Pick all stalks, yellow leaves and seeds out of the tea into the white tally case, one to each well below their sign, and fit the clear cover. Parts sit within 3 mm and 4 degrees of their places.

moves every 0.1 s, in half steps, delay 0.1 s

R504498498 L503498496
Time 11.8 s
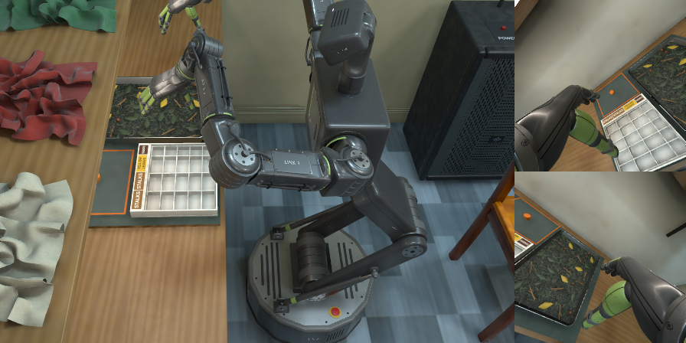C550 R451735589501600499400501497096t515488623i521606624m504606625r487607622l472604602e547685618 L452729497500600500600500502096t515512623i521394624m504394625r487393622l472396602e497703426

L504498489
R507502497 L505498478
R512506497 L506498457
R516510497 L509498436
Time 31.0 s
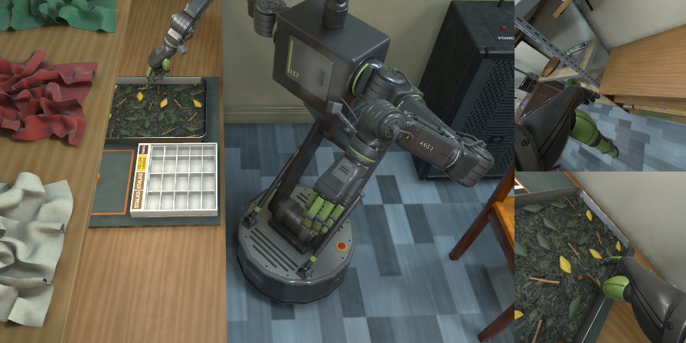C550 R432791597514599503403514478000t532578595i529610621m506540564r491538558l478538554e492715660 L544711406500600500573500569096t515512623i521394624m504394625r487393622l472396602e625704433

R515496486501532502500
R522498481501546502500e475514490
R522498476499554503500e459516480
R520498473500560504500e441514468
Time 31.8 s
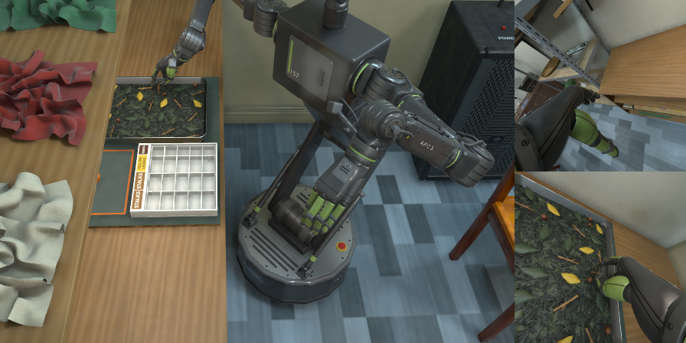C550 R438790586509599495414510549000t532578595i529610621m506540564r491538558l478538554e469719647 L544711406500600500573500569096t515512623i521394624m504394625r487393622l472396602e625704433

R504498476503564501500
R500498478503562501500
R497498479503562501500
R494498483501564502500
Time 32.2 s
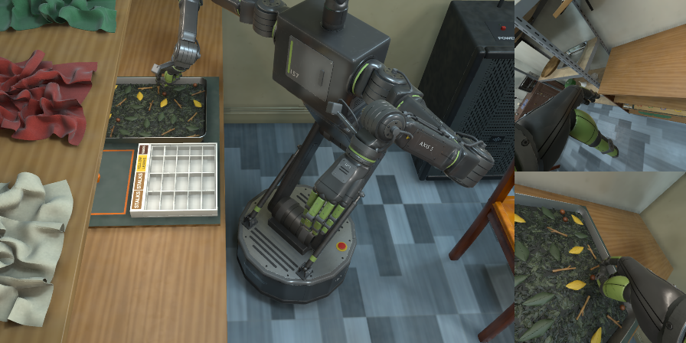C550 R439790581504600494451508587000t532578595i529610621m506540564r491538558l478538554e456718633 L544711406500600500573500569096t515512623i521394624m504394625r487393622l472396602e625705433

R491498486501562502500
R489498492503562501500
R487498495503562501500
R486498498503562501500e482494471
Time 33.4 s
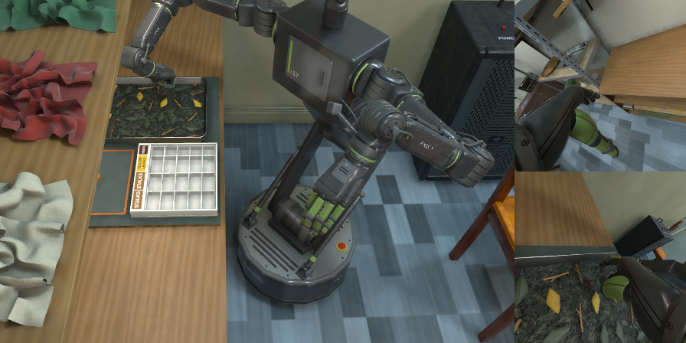C550 R430790583499600500579501561000t532578595i529610621m506540564r491538558l478538554e449718624 L544711406500600500573500569096t515512623i521394624m504394625r487393622l472396602e625704433

R495498531501562497500
R500500533501560497500
R504498536501562497500
R506498537499562498500
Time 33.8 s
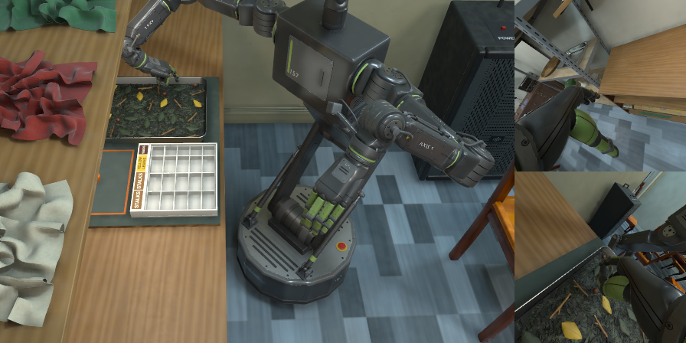C550 R429791589501600501597499524000t532578595i529610621m506540564r491538558l478538554e454718630 L544711406500600500573500569096t515512623i521394624m504394625r487393622l472396602e625704433

R512498539499562498500
R516498539499562498500
R519498540499560498500
R523498540498562496500e554500552
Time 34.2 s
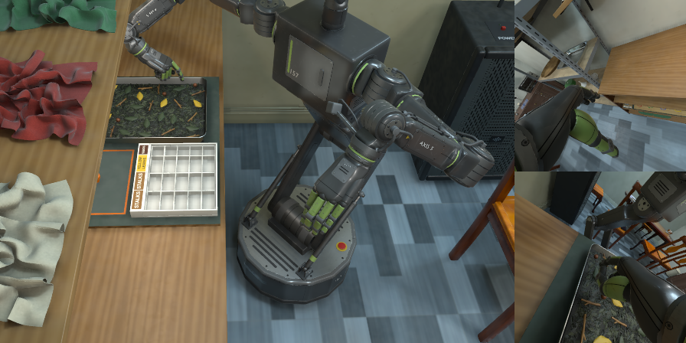C550 R432790598503600500596497472000t532578595i529610621m506540564r491538558l478538554e462717641 L544711406500600500573500569096t515512623i521394624m504394625r487393622l472396602e625704433

R527498538498562496500e564504556 Le497502499
R531498536497560499500e571502555
R537498536497562499500e579502553
R541500534497562499500e587500552
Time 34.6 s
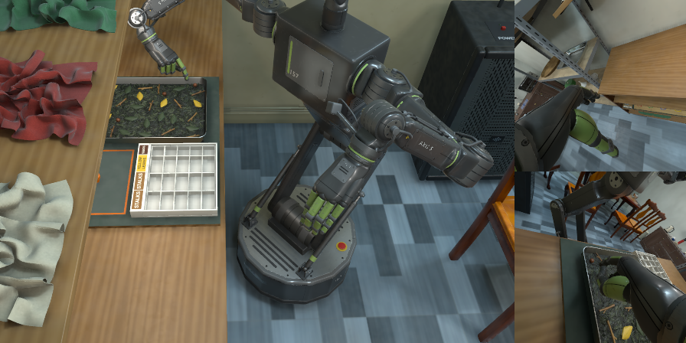C550 R437790605504600497576495436000t532578595i529610621m506540564r491538558l478538554e478718653 L544710406500600500573500569096t515512623i521394624m504394625r487393622l472396602e625704433

R538502528497556499500e582502541
R535504523497546499500
R525506515497534499500
R516506510499522498500
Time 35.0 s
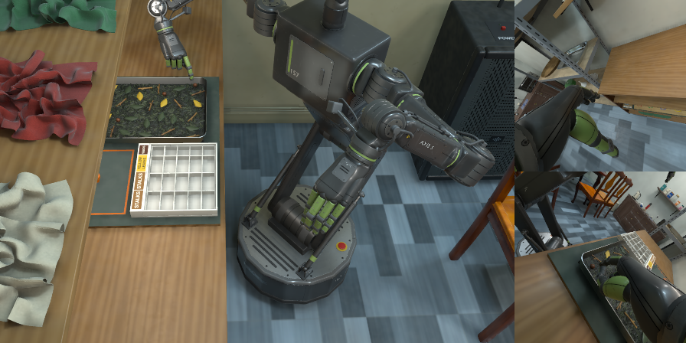C550 R445791611503600494546494411000t532578595i529610621m506540564r491538558l478538554e493718660 L545711406500600500573500569096t515512623i521394624m504394625r487393622l472396602e625704433

hold
R502500499500502500500
hold
R502498499
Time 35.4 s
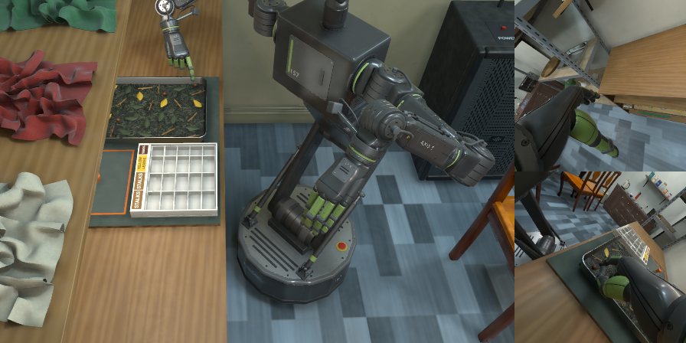C550 R446792612503600494539493408000t532578595i529610621m506540564r491538558l478538554e495717661 L544711406500600500573500569096t515512623i521394624m504394625r487393622l472396602e625704433

R503498501
R507504505
R512510507
R515512508
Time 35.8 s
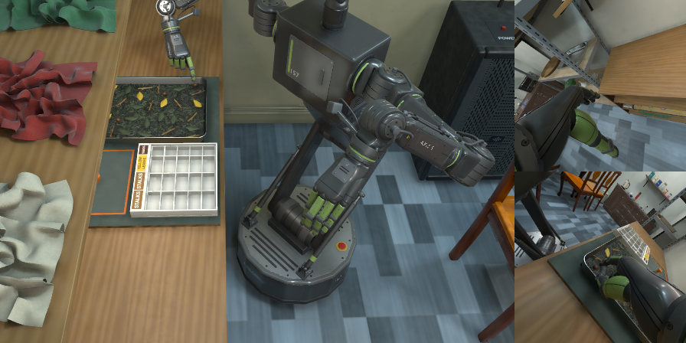C550 R447793613503600494539493408000t532578595i529610621m506540564r491538558l478538554e496717661 L544711406500600500573500569096t515512623i521394624m504394625r487393622l472396602e625704433

R512510507
R507506505
hold
hold
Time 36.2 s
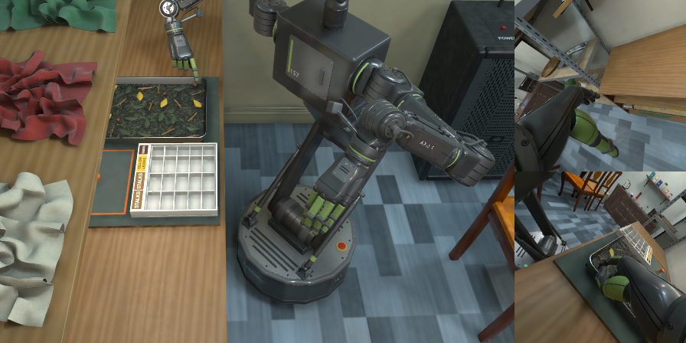C550 R449795614503600494539493408000t532578595i529610621m506540564r491538558l478538554e497717661 L544711406500600500573500569096t515512623i521394624m504394625r487393622l472396602e625704433

hold
R499502498
R501506497
R502508499
R500508500
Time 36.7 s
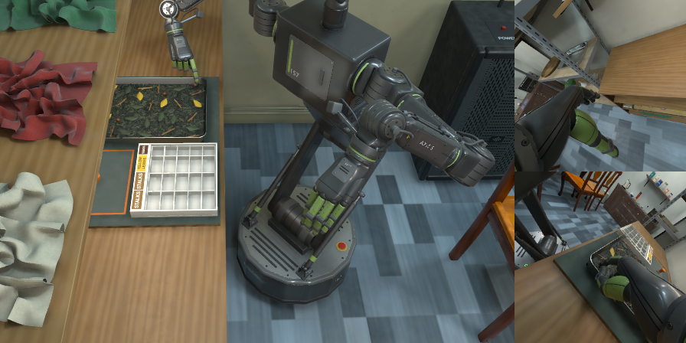C550 R449796614503600494539493408000t532578595i529610621m506540564r491538558l478538554e496718661 L544711406500600500573500569096t515512623i521394624m504394625r487393622l472396602e625704433

hold
hold
hold
hold
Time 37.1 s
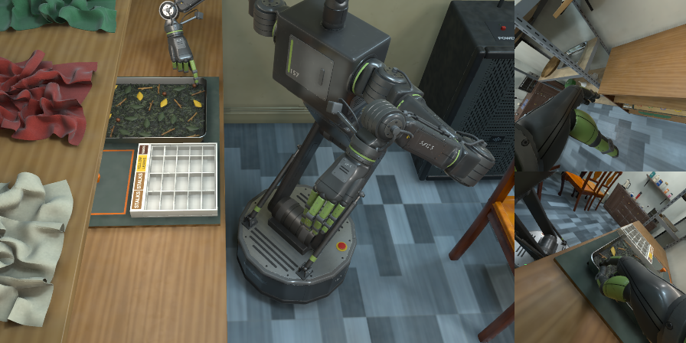C550 R449797614503600494539493408000t532578595i529610621m506540564r491538558l478538554e496718661 L544711406500600500573500569096t515512623i521394624m504394625r487393622l472396602e625704433

R498492496
R494488492
R493490490
R493494490e497508499
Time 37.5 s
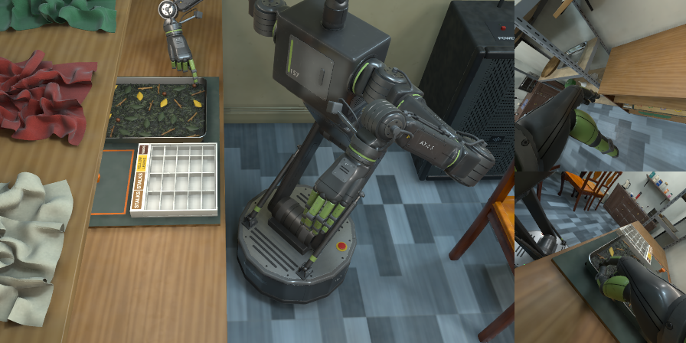C550 R448795613503600494539493408000t532578595i529610621m506540564r491538558l478538554e495717661 L544711406500600500573500569096t515512623i521394624m504394625r487393622l472396602e625704433

R491498491e497508499
R492498493
R494498492
R493498490
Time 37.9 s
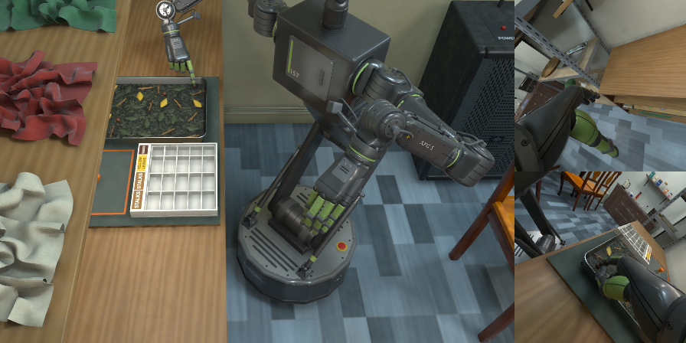C550 R446795611503600494539493408000t532578595i529610621m506540564r491538558l478538554e494719660 L544710406500600500573500569096t515512623i521394624m504394625r487393622l472396602e625704433

R493498490
R494500492
R496500495
hold
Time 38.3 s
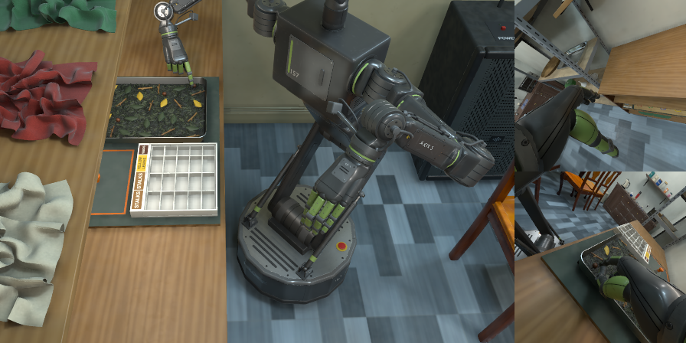C550 R445795609503600494539493408000t532578595i529610621m506540564r491538558l478538554e492719660 L544711406500600500573500569096t515512623i521394624m504394625r487393622l472396602e625704433

R500496500
R500490500
R496482497
R491476495
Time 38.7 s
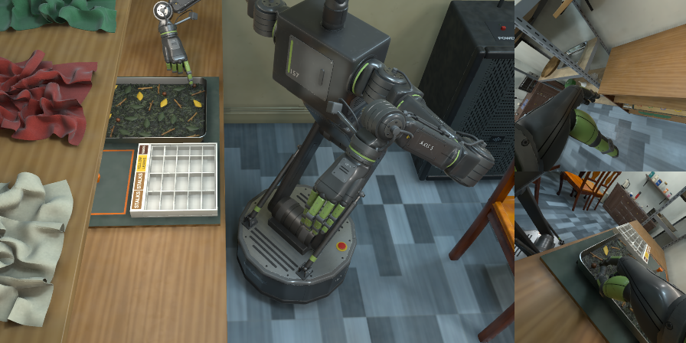C550 R444794609503600494539493408000t532578595i529610621m506540564r491538558l478538554e492718660 L544711406500600500573500569096t515512623i521394624m504394625r487393622l472396602e625704433

R482482491
R477492489
R483498493
hold
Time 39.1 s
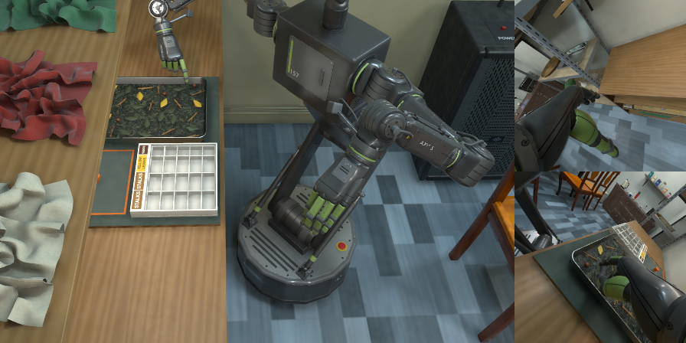C550 R440791607503600494539493408000t532578595i529610621m506540564r491538558l478538554e488718658 L544711406500600500573500569096t515512623i521394624m504394625r487393622l472396602e625704433

hold
hold
R506498504
R512498507
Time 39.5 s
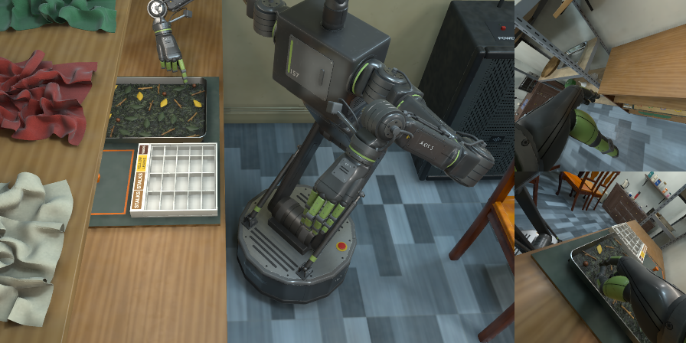C550 R440791608503600494539493408000t532578595i529610621m506540564r491538558l478538554e489718658 L544711406500600500573500569096t515512623i521394624m504394625r487393622l472396602e625704433

R519498513
R523500516e529504510
R526506518
R526510517
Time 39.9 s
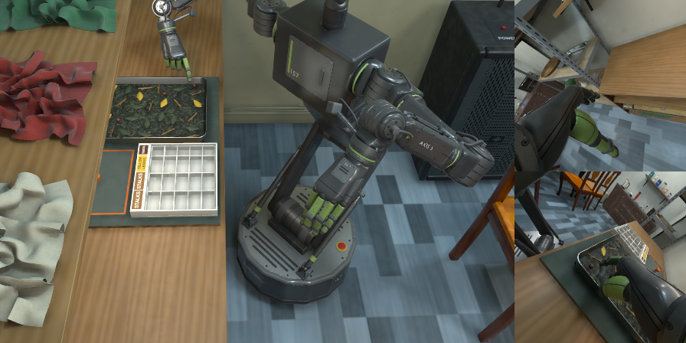C550 R445792611503600494539493408000t532578595i529610621m506540564r491538558l478538554e494718660 L544711406500600500573500569096t515512623i521394624m504394625r487393622l472396602e625704433

R522514514
R515514508
R506508504500502500500
hold
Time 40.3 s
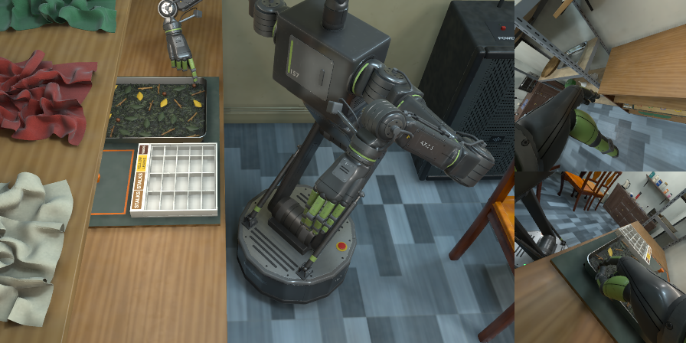C550 R448795613503600494539493408000t532578595i529610621m506540564r491538558l478538554e496718661 L544711406500600500573500569096t515512623i521394624m504394625r487393622l472396602e625704433

hold
hold
R502502499
R502508499
R500510500
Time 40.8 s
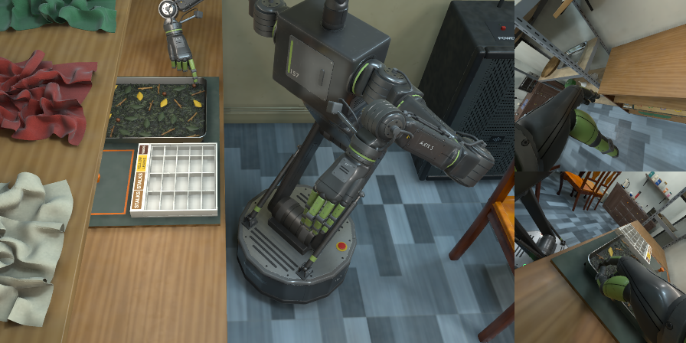C550 R448796613503600494539493408000t532578595i529610621m506540564r491538558l478538554e496718661 L544711406500600500573500569096t515512623i521394624m504394625r487393622l472396602e625704433

R500506500
hold
hold
R497492495
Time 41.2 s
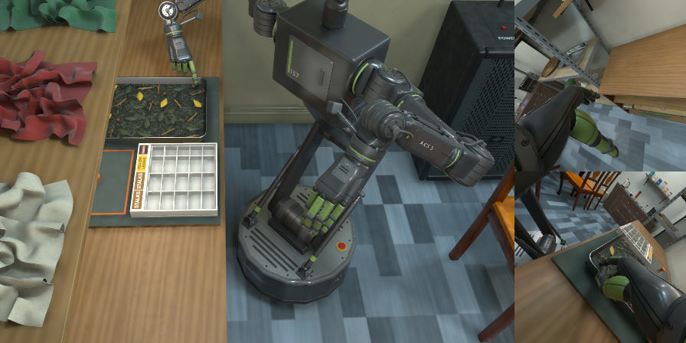C550 R448797613503600494539493408000t532578595i529610621m506540564r491538558l478538554e496718661 L544711406500600500573500569096t515512623i521394624m504394625r487393622l472396602e625704433

R494488492
R493490490500498500500
R491494491
R491496491
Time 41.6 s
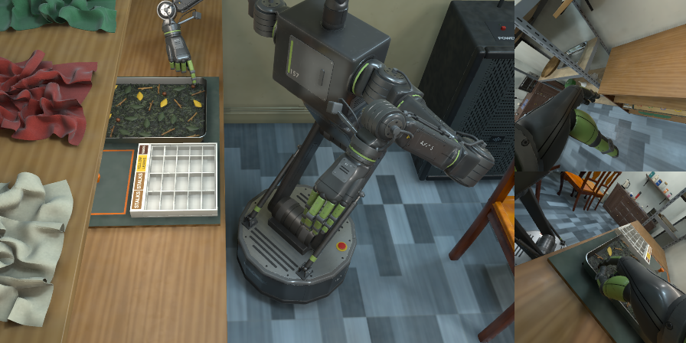C550 R446795611503600494539493408000t532578595i529610621m506540564r491538558l478538554e494718660 L544711406500600500573500569096t515512623i521394624m504394625r487393622l472396602e625704433

R493498490
R494498492
R494498492
R494500492
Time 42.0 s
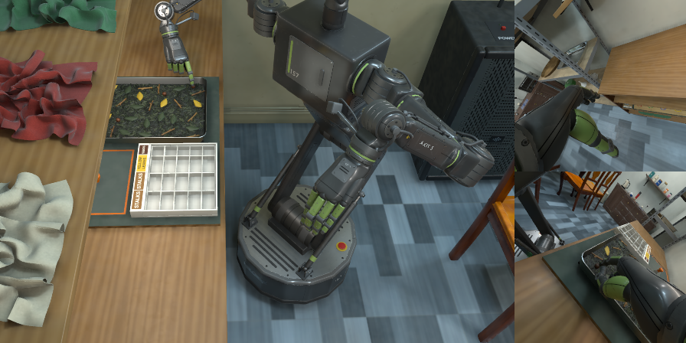C550 R445795609503600494539493408000t532578595i529610621m506540564r491538558l478538554e492718660 L544711406500600500573500569096t515512623i521394624m504394625r487393622l472396602e625704433

R494500492
hold
R499498498
R500496500
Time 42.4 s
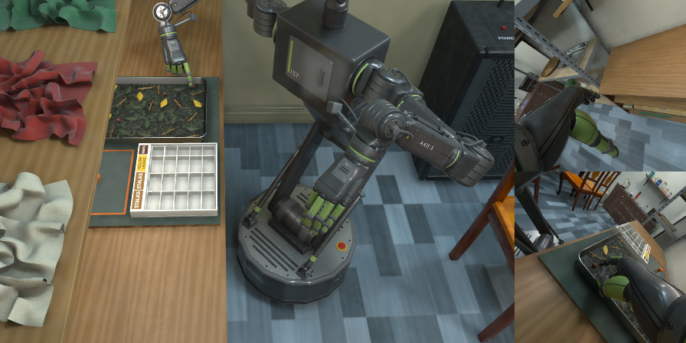C550 R444795608503600494539493408000t532578595i529610621m506540564r491538558l478538554e491718659 L544711406500600500573500569096t515512623i521394624m504394625r487393622l472396602e625704433

R500492500
R496482497e505504502
R489474496
R480480492
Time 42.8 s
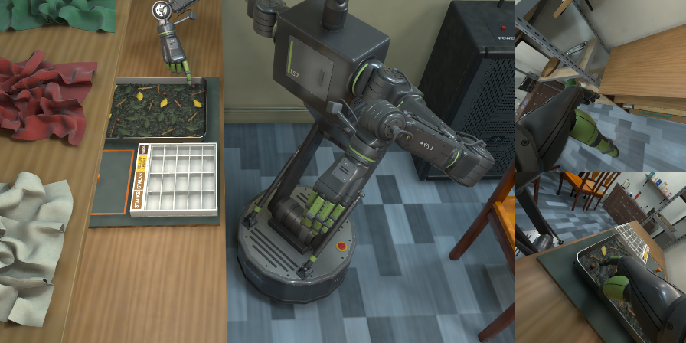C550 R443792608503600494539493408000t532578595i529610621m506540564r491538558l478538554e491718659 L544711406500600500573500569096t515512623i521394624m504394625r487393622l472396602e625705433

R477492489
R483500493
hold
hold
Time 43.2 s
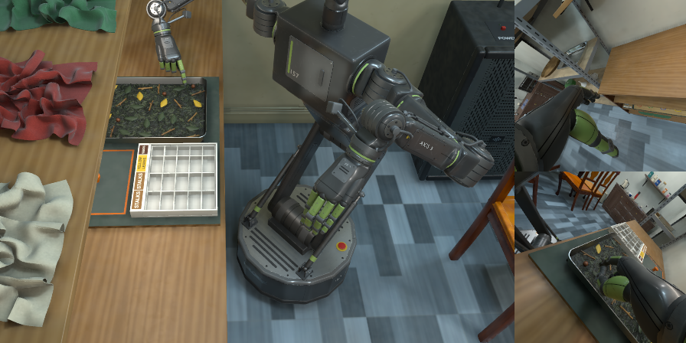C550 R439792606503600494539493408000t532578595i529610621m506540564r491538558l478538554e488718658 L544711406500600500573500569096t515512623i521394624m504394625r487393622l472396602e625705433

hold
R508498503
R512498506
R519498511
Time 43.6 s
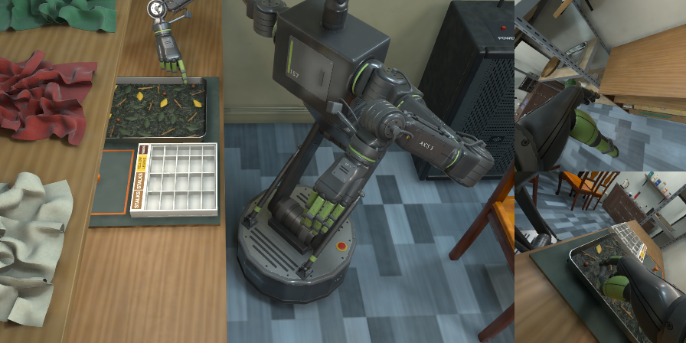C550 R441792607503600494539493408000t532578595i529610621m506540564r491538558l478538554e489718658 L544711406500600500573500569096t515512623i521394624m504394625r487393622l472396602e625705433

R525498515
R528504518
R527512516e528506509
R523514511e519504507
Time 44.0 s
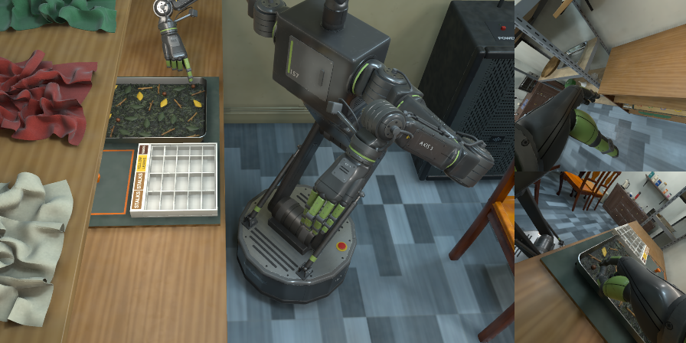C550 R446793611503600494539493408000t532578595i529610621m506540564r491538558l478538554e494718661 L544711406500600500573500569096t515512623i521394624m504394625r487393622l472396602e625704433

R514514507e508502503
R507508505
hold
hold
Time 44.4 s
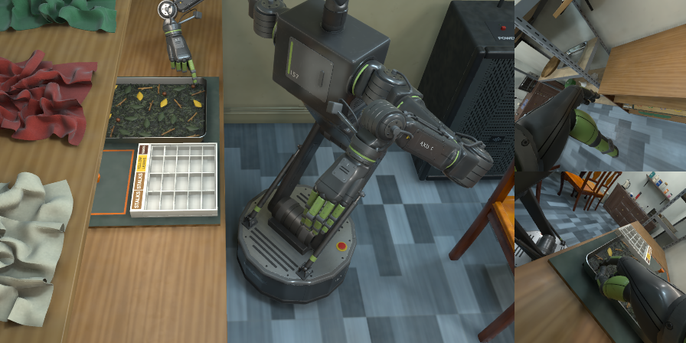C550 R448795612503600494539493408000t532578595i529610621m506540564r491538558l478538554e496719661 L544711406500600500573500569096t515512623i521394624m504394625r487393622l472396602e625705433

hold
R502500499
R502504499
R500508500
R500510500
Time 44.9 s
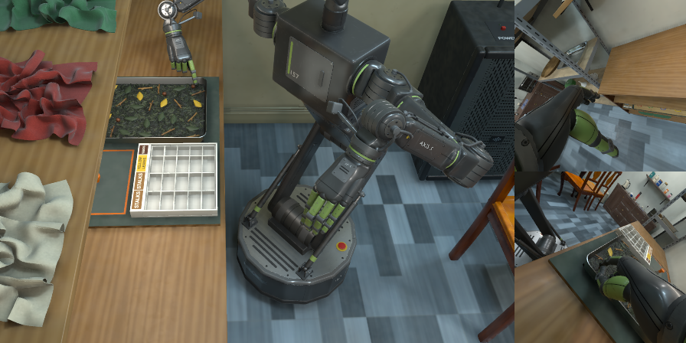C550 R448796612503600494539493408000t532578595i529610621m506540564r491538558l478538554e495719661 L544711406500600500573500569096t515512623i521394624m504394625r487393622l472396602e625705433

hold
hold
hold
R496494495
R492490493
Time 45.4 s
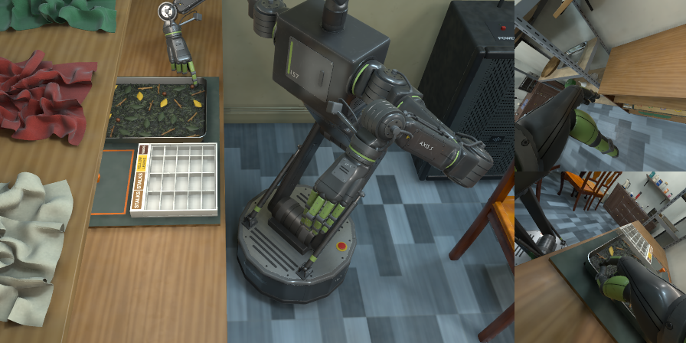C550 R448797612503600494539493408000t532578595i529610621m506540564r491538558l478538554e495719661 L544711406500600500573500569096t515512623i521394624m504394625r487393622l472396602e625705433

R490490494
R490494494
R490498494
R492498493
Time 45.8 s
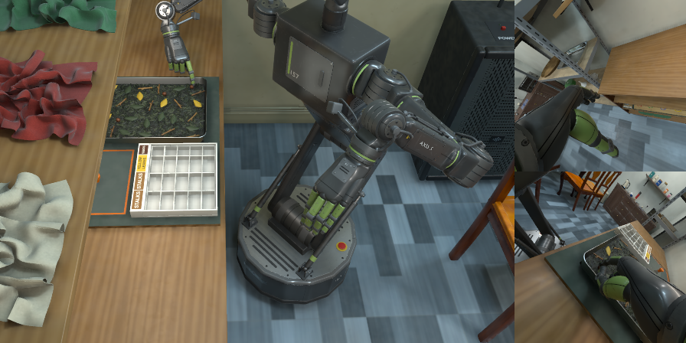C550 R446795610503600494539493408000t532578595i529610621m506540564r491538558l478538554e493719660 L544711406500600500573500569096t515512623i521394624m504394625r487393622l472396602e625705433

R492498493
R490498494
R490498494
R491500495
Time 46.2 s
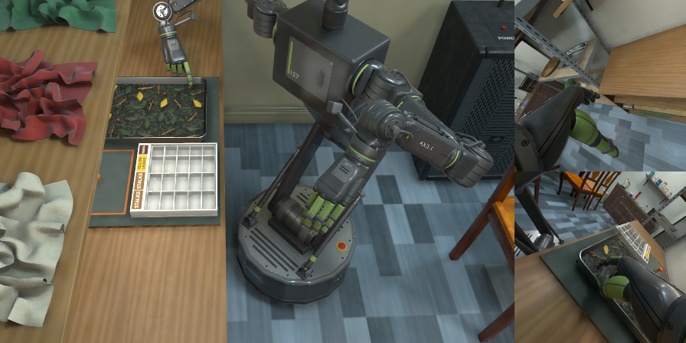C550 R443795609503600494539493408000t532578595i529610621m506540564r491538558l478538554e490719659 L544711406500600500573500569096t515512623i521394624m504394625r487393622l472396602e625705433

R496500495
R499498498
R502496499
R500492500
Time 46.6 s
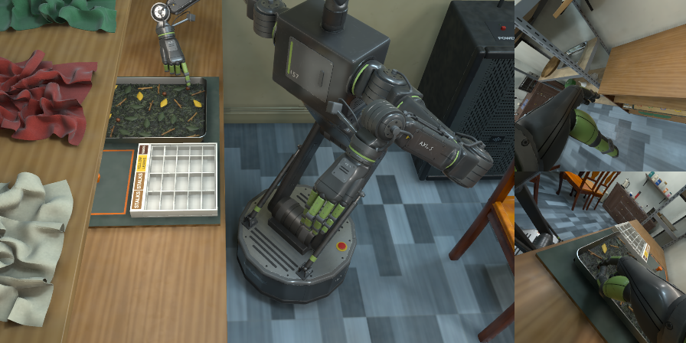C550 R442795608503600494539493408000t532578595i529610621m506540564r491538558l478538554e490719659 L544711406500600500573500569096t515512623i521394624m504394625r487393622l472396602e625705433

R496482497
R491474495
R482482491
R475492490
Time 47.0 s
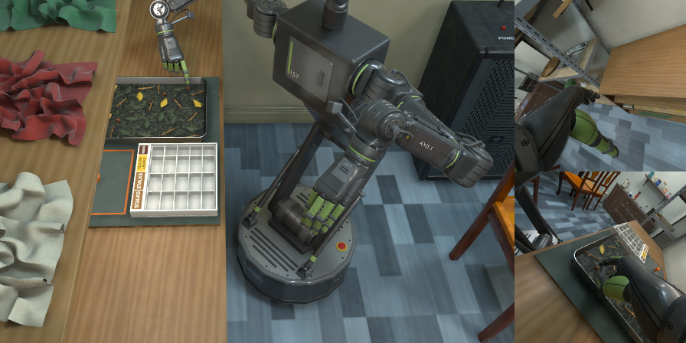C550 R441792608503600494539493408000t532578595i529610621m506540564r491538558l478538554e489718658 L544711406500600500573500569096t515512623i521394624m504394625r487393622l472396602e625705433

R483498493
hold
hold
hold
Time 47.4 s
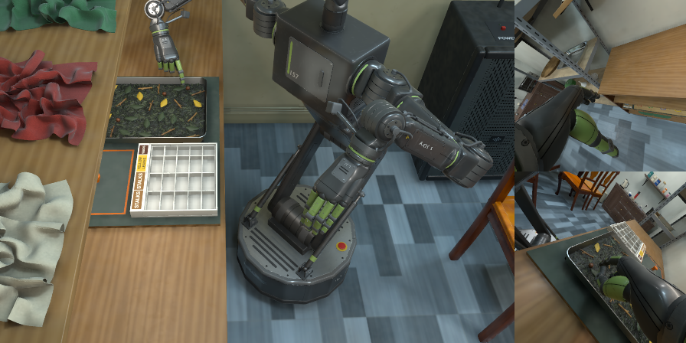C550 R438792606503600494539493408000t532578595i529610621m506540564r491538558l478538554e486718657 L544711406500600500573500569096t515512623i521394624m504394625r487393622l472396602e625705433

hold
R519490466512502506500e511498504
R540482430522502509500e509490505
R548476415526500512500e496486500
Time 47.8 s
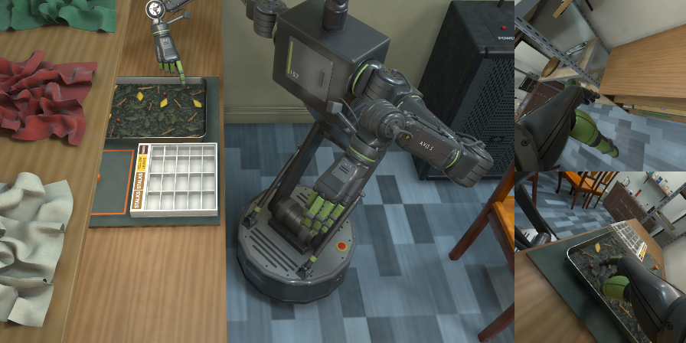C550 R441790602500600499539499408000t532578595i529610621m506540564r491538558l478538554e488717658 L544710406500600500573500569096t515512623i521394624m504394625r487393622l472396602e625704433

R547478422523500511500
R528488451512500507500
R508500485
R500506500
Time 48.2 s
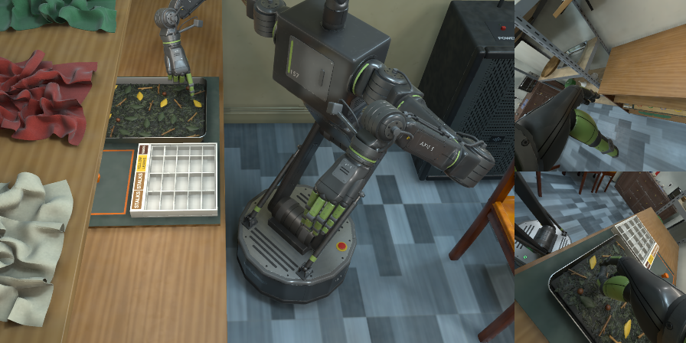C550 R448787589494599513539514409000t532578595i529610621m506540564r491538558l478538554e485715657 L545711405500600500573500569096t515512623i521394624m504394625r487393622l472396602e625704433

R501506502499500498500
hold
hold
hold
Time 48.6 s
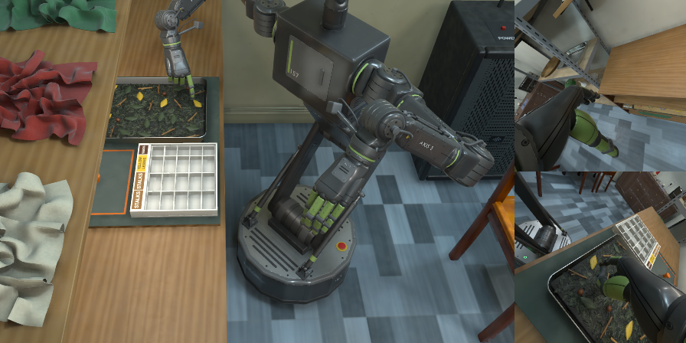C550 R448789589495599513539514409000t532578595i529610621m506540564r491538558l478538554e485715657 L544711406500600500573500569096t515512623i521394624m504394625r487393622l472396602e625704433

R505498502
R509500505
R517500507
R524500508
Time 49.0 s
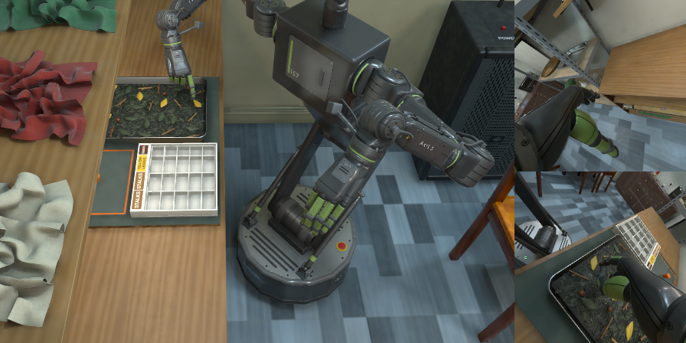C550 R449789590494599513539514409000t532578595i529610621m506540564r491538558l478538554e487715658 L544711406500600500573500569096t515512623i521394624m504394625r487393622l472396602e625704433

R525510510
R525522510
R519526507
R511524504
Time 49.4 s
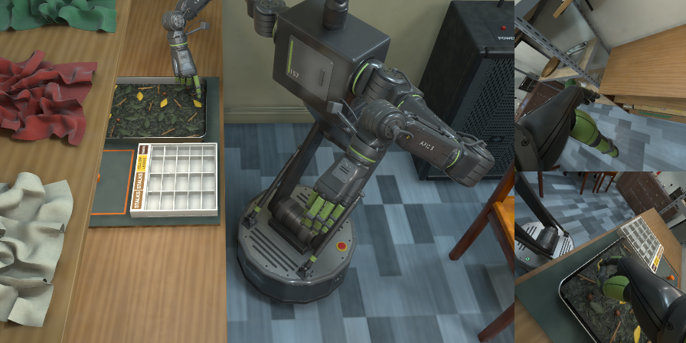C550 R454792592494599513539514409000t532578595i529610621m506540564r491538558l478538554e489714659 L544711406500600500573500569096t515512623i521394624m504394625r487393622l472396602e625704433

R500516500
R487504495
R481498493
R481498493
